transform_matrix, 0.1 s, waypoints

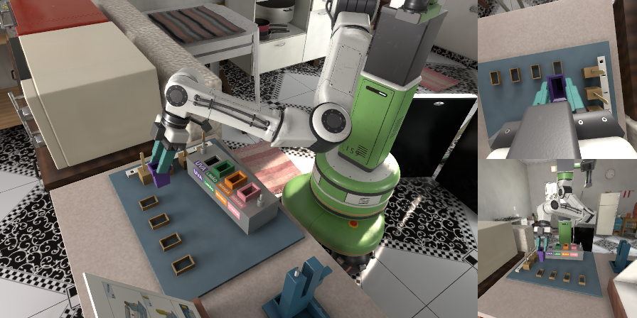R 884 -134 141, 43 -7 -90, -16 -99 0, 33. Base. Camera 1174 464 724, -52 -54 -66, -74 68 3
matrix: 0.891 -0.157 0.425 0.884 -0.141 -0.988 -0.069 -0.134 0.431 0.001 -0.902 0.141; gripper: 0.033
base: 0.000 0.000 0.000

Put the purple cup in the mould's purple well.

matrix: 0.890 -0.180 0.420 0.818 -0.163 -0.984 -0.077 -0.127 0.427 0.000 -0.904 0.162; gripper: 0.030
